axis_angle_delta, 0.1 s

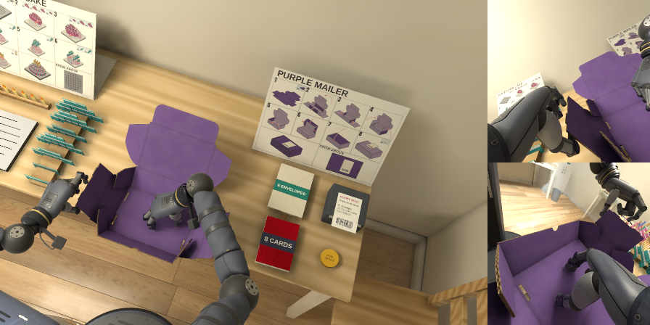R 467 -29 18, -14 -3 -99, -37 93 2, 54, tips 15 12 124, 24 81 125, 6 82 125, -10 40 67, -21 39 60. L 452 199 118, 54 -23 -81, -84 -5 -55, 32, tips 15 -14 108, 16 -79 109, 6 -43 74, -10 -40 66, -22 -39 60. Base. Camera 130 -278 1265, 44 6 -89, 31 -95 9

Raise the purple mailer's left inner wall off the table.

right position: -0.1 -0.1 -1.1; rotation: -0.98 0.15 -0.14 1.5; gripper: 6.2; thumb: -0.1 -0.1 0.0; middle: -0.2 1.3 0.2; ring: 0.0 0.0 0.0; little: 0.0 0.0 0.0
left position: 0.1 -4.5 0.7; rotation: -0.97 0.13 0.22 6.7; thumb: 0.1 0.0 0.0; index: 0.0 0.0 0.0; middle: 0.0 0.0 0.0; little: 0.1 0.0 0.0
